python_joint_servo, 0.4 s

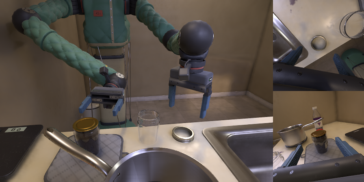R joints 80 12 -114 75 -4 -81 -62, 1021 8 101, 96 -27 -7, -27 -96 0, 98. L joints 64 17 -39 49 43 -100 146, 1053 280 106, 0 0 -100, -75 -66 0, 93. Torso joints 826. Camera 1494 74 360, -92 10 -39, 12 99 -1
right.servo_j([1.403, 0.213, -1.998, 1.316, -0.070, -1.419, -1.084])
right.gripper.move(0.098)
left.servo_j([1.116, 0.305, -0.681, 0.853, 0.743, -1.748, 2.551])
left.gripper.move(0.093)
torso.move(0.826)

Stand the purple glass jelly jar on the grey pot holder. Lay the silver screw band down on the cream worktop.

finish()
